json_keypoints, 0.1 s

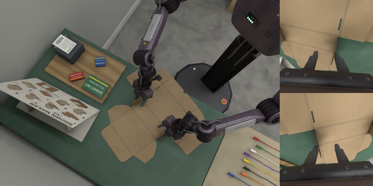R 601 -123 874, 34 22 -91, 1 97 24, 46. L 602 74 875, 34 -23 -91, 1 97 -24, 46. Base. Camera 813 96 1974, -21 -22 -95, -79 61 3
{"right": {"points": [560.1, -149.8, 983.7, 600.6, -155.0, 866.1, 601.4, -91.3, 882.0]}, "left": {"points": [561.3, 101.7, 984.2, 601.8, 105.9, 866.7, 601.5, 42.2, 882.6]}, "base": [0.0, 0.0, 0.000]}

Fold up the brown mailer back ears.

{"right": {"points": [564.0, -134.9, 971.5, 604.4, -127.3, 854.1, 605.3, -65.7, 876.7]}, "left": {"points": [566.3, 87.8, 972.9, 606.6, 79.2, 855.6, 606.3, 17.7, 878.3]}, "base": [0.8, 0.0, 0.000]}
